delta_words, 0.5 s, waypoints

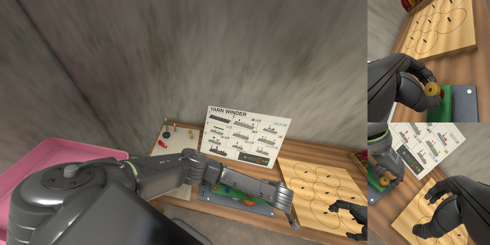R 491 489 44, 0 100 0, 8 0 100, 48, tips 13 9 105, 20 70 105, 6 70 105, -9 34 55, -18 33 50. L 396 623 133, 0 100 0, -91 0 -41, 22, tips 13 -21 104, 20 -54 105, 5 -56 105, -8 -34 48, -18 -34 43. Base. Camera 700, 0 72 70, 100 0 0

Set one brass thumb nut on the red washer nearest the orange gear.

R right 0 tipaway 0t500500500i500499500m500499500r500500500l500500500 L left 1 down 12 close 15t501486496i499507498m500507498r500500500l500500500 B500500500
